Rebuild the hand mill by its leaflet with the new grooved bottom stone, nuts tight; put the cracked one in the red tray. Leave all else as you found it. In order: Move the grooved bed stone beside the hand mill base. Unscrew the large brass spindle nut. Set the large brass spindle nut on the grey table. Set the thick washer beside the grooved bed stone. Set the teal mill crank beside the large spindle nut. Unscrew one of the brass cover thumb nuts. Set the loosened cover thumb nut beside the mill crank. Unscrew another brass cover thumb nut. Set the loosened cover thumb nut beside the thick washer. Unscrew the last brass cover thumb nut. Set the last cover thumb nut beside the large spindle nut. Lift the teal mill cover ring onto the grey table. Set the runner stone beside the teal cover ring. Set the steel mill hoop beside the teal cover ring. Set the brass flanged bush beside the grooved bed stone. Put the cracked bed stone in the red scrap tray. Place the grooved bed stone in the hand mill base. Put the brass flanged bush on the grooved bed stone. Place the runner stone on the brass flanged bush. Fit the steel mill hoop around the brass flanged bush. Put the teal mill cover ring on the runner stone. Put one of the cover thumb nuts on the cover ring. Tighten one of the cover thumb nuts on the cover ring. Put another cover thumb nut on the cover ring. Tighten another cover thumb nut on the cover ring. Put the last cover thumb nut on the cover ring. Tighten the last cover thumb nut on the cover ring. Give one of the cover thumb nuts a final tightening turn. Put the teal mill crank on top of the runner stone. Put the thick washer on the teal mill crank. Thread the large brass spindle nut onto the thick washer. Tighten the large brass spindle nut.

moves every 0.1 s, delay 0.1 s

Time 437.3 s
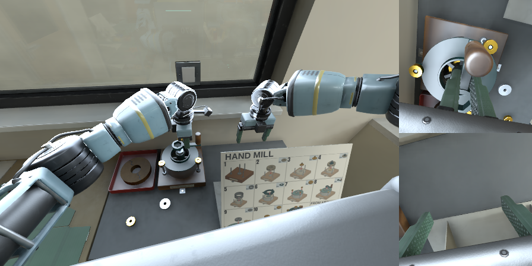C545 R555619361500600500600500508098e607538311 L490619352503600500508500400015e437567295 E488545

L499511500
hold
hold
hold
L500501501500499500500
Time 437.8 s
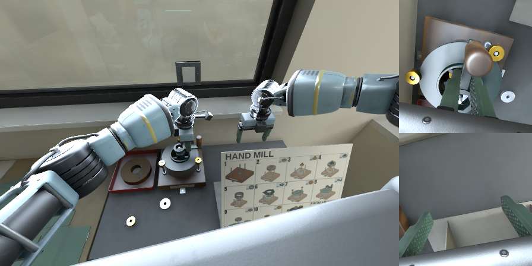C545 R555619361500600500600500508098e607538311 L490623352503600500508500400015e437569295 E488545

L500503501
L501504501
L501504500
L501504500
L500505500
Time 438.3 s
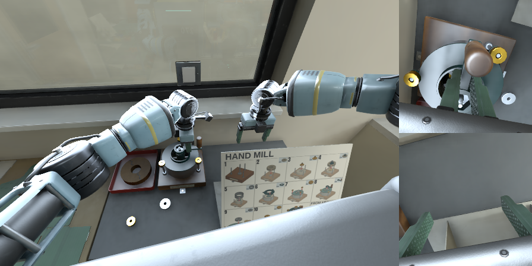C545 R555619361500600500600500508098e607538311 L490624353503600500509500400015e438569295 E488545

L500499500
hold
hold
hold
hold
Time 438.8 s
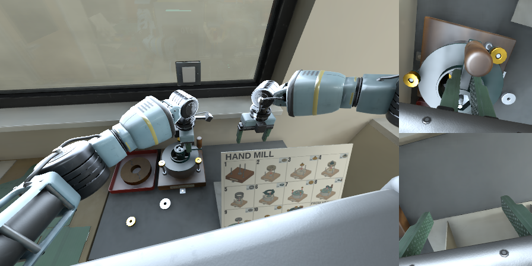C545 R555619361500600500600500508098e607538311 L490624352503600501509500400015e438570294 E488545

L500500500
hold
L500501499
L500501499
L499501499500500499500
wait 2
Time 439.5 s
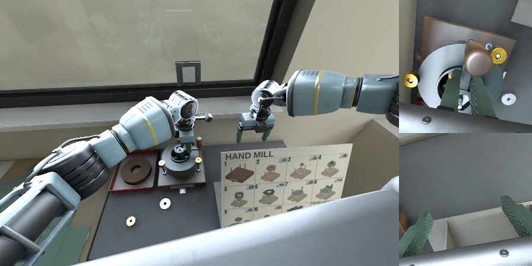C545 R555619361500600500600500508098e607538311 L490625352504600501509501400015e437570294 E488545

L500500499
hold
L501500500
hold
L500499501
L499499501
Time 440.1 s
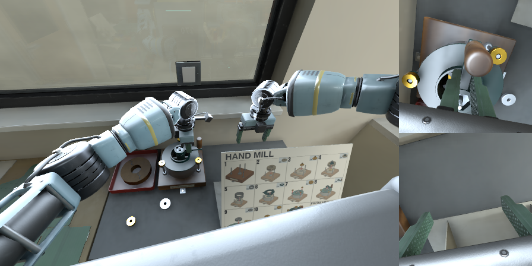C545 R555619361500600500600500508098e607538311 L490625352504600500509500400015e438570294 E488545

L499499500
hold
L499500499
hold
L500500500
hold
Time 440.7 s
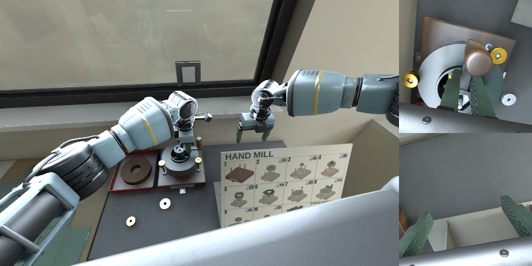C545 R555619361500600500600500508098e607538311 L490625352504600501509500400015e437570294 E488545

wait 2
L500500500
L500502500
L500504500
L500504500
L500504500
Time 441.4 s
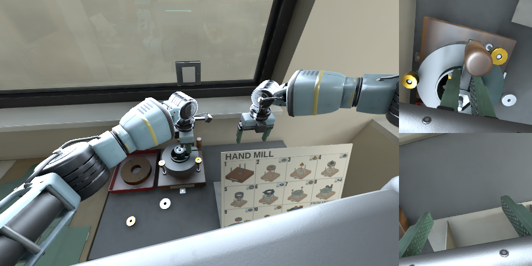C545 R555619361500600500600500508098e607538311 L490626352504600500509500400015e438571294 E488545

L500504500
L500503500
hold
hold
L500501500500500500516
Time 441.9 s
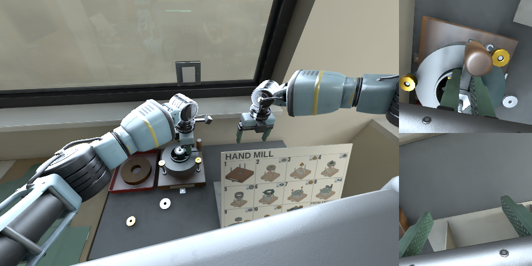C545 R555619361500600500600500508098e607538311 L490627352503600501509500400015e438571294 E488545

hold
hold
L500500500
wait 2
L500489500
L499477498500498500503
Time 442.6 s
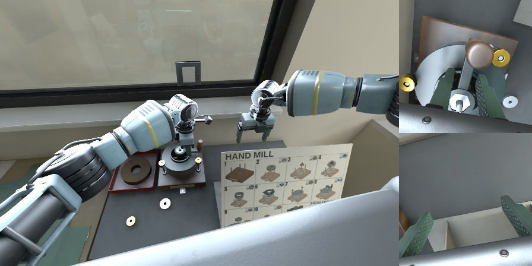C545 R555619361500600500600500508098e607538311 L490627352503600501509500400031e438571294 E488545

L494472490500489500500
L489477479500479500506
L483494469500468501500
L480511463499460501505
L478524458498455500500e465531480
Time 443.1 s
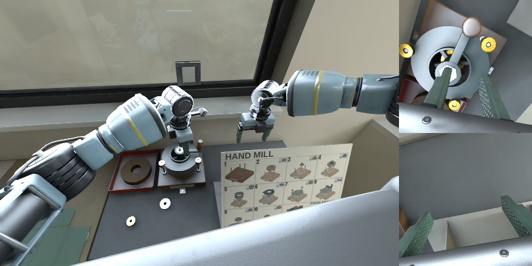C545 R555619361500600500600500508098e607539311 L485618342502600502544501410044e424575291 E488545

L477531457499454500505e467533476
L477537458498455501500
L479539460498457500504
L481541462499459500500
L482542465499463500500
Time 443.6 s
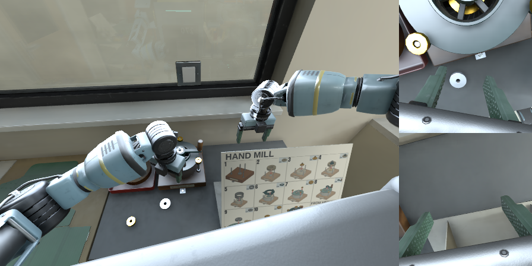C545 R555619361500600500600500508098e607538311 L473636320500600501596500472053e409594275 E488545

L486536473499472500500
L491527483499482500500
L496516492499491500500
hold
hold
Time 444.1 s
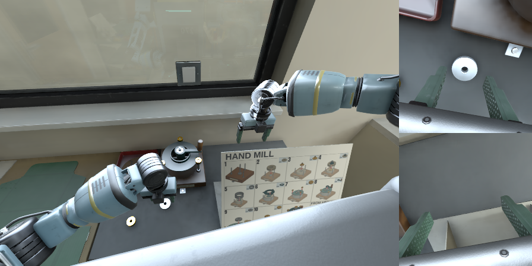C545 R555619361500600500600500508098e607538311 L467651310500600500600500509053e405602266 E488545

L500500500500500500500
L500501500
L500508500
L500516500
L500518500
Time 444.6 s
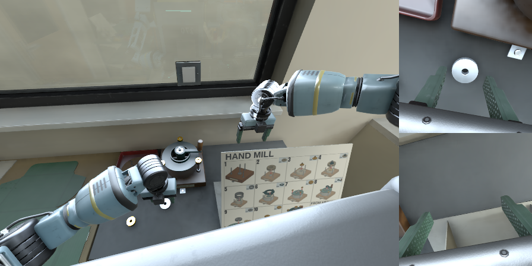C545 R555619361500600500600500508098e607538311 L467654310500600500600500509053e406603265 E488545

L500514500
L500508500
hold
hold
hold
L499500500500500500475
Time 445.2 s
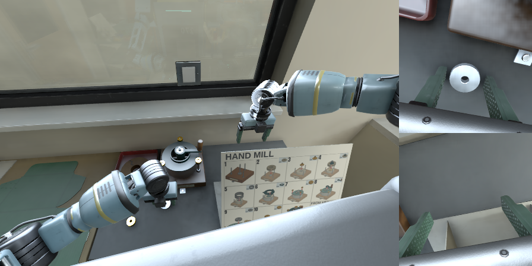C545 R555619361500600500600500508098e607538311 L467658310500600500600500509053e406604264 E488545

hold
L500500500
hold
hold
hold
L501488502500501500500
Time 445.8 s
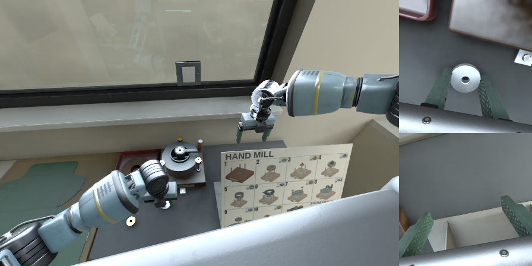C545 R555619361500600500600500508098e607538311 L467658310500600500600500509038e406604264 E488545

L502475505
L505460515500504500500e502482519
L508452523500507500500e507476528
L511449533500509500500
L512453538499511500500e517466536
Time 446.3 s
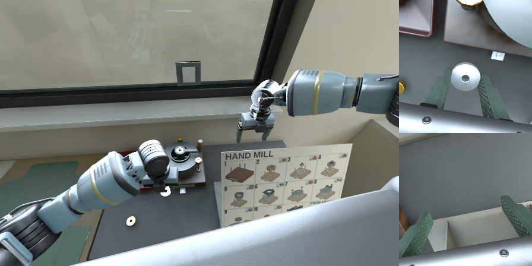C545 R555619361500600500600500508098e607538311 L470637320500600500600500499039e409594275 E488545

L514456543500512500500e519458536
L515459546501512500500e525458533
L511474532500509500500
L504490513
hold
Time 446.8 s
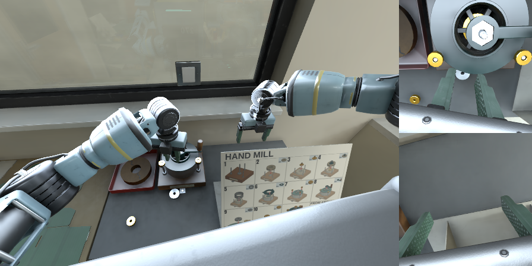C545 R555620361500600500600500508098e607539311 L476621337500600499598500482028e419578288 E488545

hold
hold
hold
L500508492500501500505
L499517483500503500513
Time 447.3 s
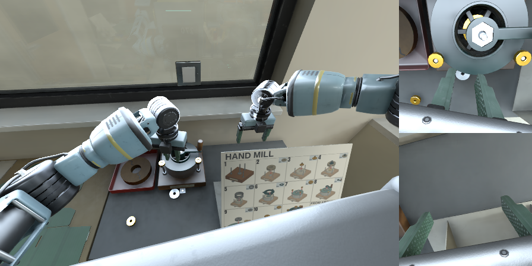C545 R555619362500600500600500508098e607538311 L476622336500600500598500482030e418579288 E488545

L497529474500504500500
L497538469500504500505
L498546469500504500500
L498546474500504500500
L499540483
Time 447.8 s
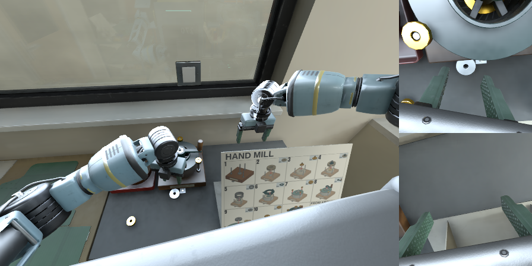C545 R555619361500600500600500508098e607538311 L475642322500600500597500475047e412592278 E488545

L500530492
L499516498
hold
L500500500
hold
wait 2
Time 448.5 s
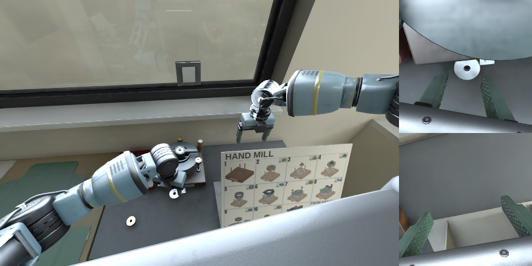C545 R555619362500600500600500508098e607538311 L475651319500600500597500474047e412595276 E488545

L501509499
L501518498500501500500
L501519498
L500513500
L500507500
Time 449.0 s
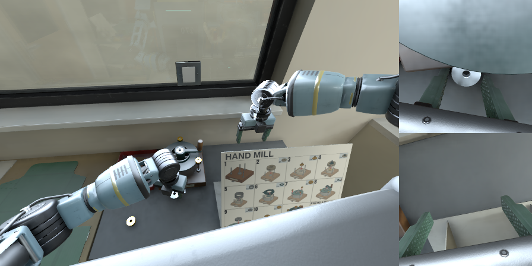C545 R555619361500600500600500508098e607538311 L475657319500600500596500473047e413597274 E488545

L500503500
hold
hold
L500500500500500500482
hold
hold
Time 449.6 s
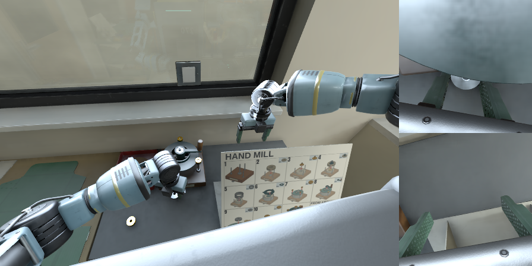C545 R555619362500600500600500508098e607538311 L475658319500600500596500473041e413598274 E488545

hold
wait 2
L500488501e496493504
L500474501
L501458504
L501447507
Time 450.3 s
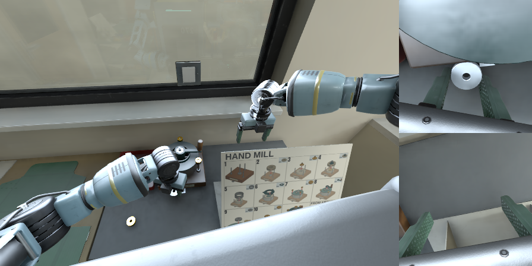C545 R555619361500600500600500508098e607538311 L475648319500600500596500473041e412594277 E488545

L502440514
L504442519500501500500
L506446528500502500500e510460526
L507452537e514455528
L508463547500502500500e525461524
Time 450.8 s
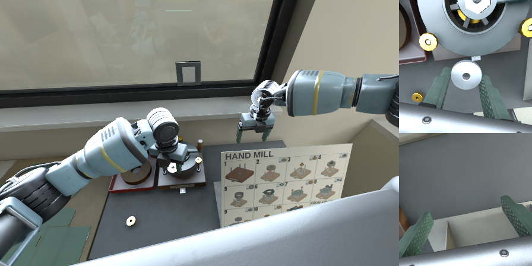C545 R555619362500600500600500508098e607538311 L477618332500600500596500472041e416576289 E488545

L509480549e533473518
L507496541501501500500e530483512
L504511526501501500500
L501512512
L500505504
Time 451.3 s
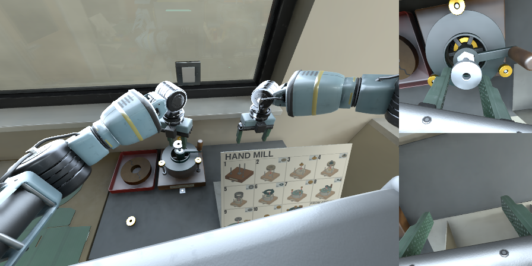C545 R555620362500600500600500508098e607539311 L480617350500600500595500470041e428568294 E488545

hold
hold
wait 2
L500501500
L500503501
L500505501
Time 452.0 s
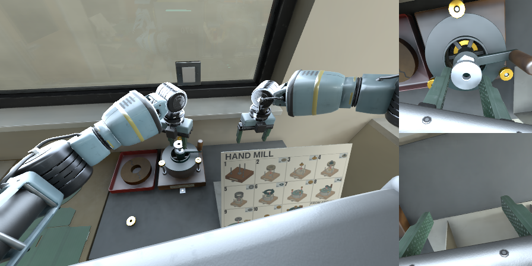C545 R555619362500600500600500508098e607538311 L480617350500600500595500470041e429569294 E488545

L500505501500500501500
L500505500
L500505500
L499506500
L499505500
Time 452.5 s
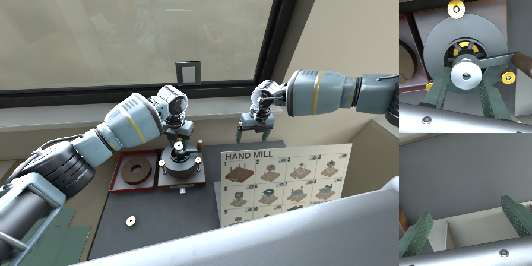C545 R555619362500600500600500508098e607538311 L480620351499600500595501470041e429570294 E488545

L500505500
L500505500
L500505500
L500505500
L500506500
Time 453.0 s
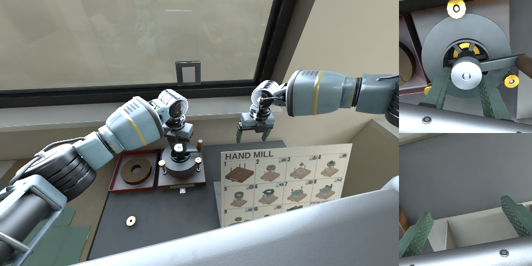C545 R555619362500600500600500508098e607538311 L480623351499600500595501470041e430571293 E488545

L500506500
L500504500
hold
hold
L500500500
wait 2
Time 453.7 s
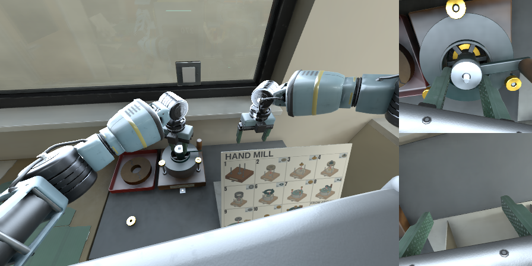C545 R555620362500600500600500508098e607539311 L480625351499600500595501470041e430572293 E488545

hold
L500500500500500500514
hold
hold
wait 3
L499491498
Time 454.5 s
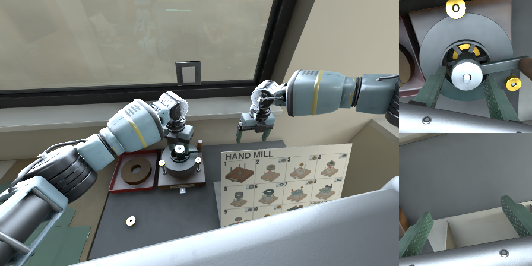C545 R555619362500600500600500508098e607538311 L480625351499600500595501470055e430572293 E488545

L496484494500498500497
L485490481500493500500
L474502465499488499500
L466513455499485499500
L464519452500484500497
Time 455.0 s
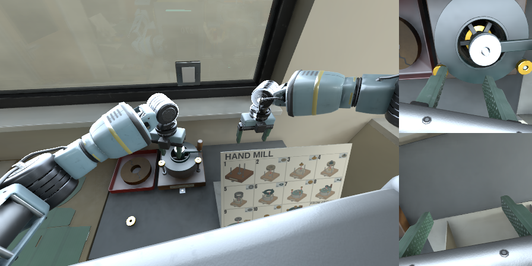C545 R555620362500600500600500508098e607539311 L470623337500600500599500484052e414577287 E488545

L464524450500483500500
L464527450499483500500e455520462
L464529451499484500500
L464529452499484500496
L465530452499484500500
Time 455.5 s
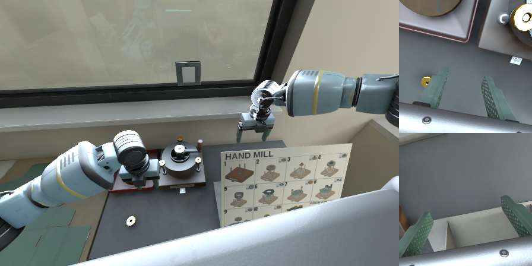C545 R555619362500600500600500508098e607538311 L451637311500600500599500515045e390588266 E488545

L468530455500485500500
L474528463500488500500
L482522474499491500500
L491512488
L497504496500499500500
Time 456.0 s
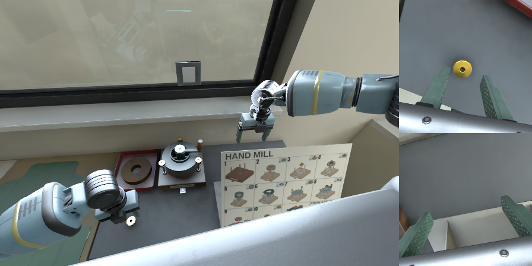C545 R555619362500600500600500508098e607538311 L439649294500600500594500534045e379592248 E488545

hold
L500500500
L500501501
L500507501
L500513500
L500516499
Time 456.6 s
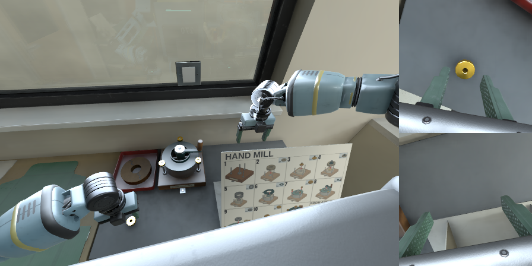C545 R555619362500600500600500508098e607538311 L439651294500600500594500534045e379592247 E488545

L500516500
L500513500
L500509500
L500504500
hold
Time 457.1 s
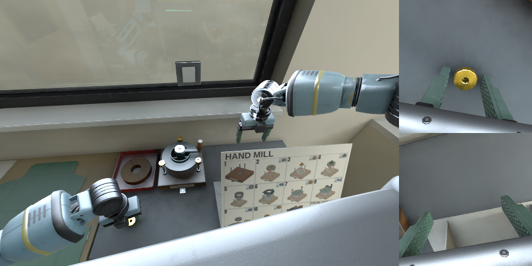C545 R555619362500600500600500508098e607538311 L439658294500600500594500534045e380594246 E488545

L500500500
hold
L500500500500500500474
hold
hold
hold
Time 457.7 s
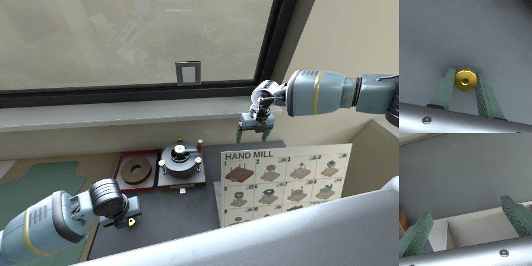C545 R555619362500600500600500508098e607538311 L439658294500600500594500534029e380594246 E488545

hold
hold
L502490503500498500500
L505478507500495500500e501493511
L513467518500488500500
L521461529500481500500
